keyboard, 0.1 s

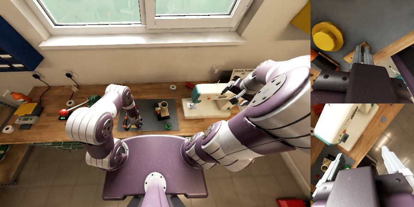R 402 441 302, 21 95 24, 75 1 -66, 94. L -146 844 292, -1 100 0, 65 1 -76, 8. Base. Camera 882, 0 86 52, 100 0 0

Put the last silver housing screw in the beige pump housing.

L> r5 x8
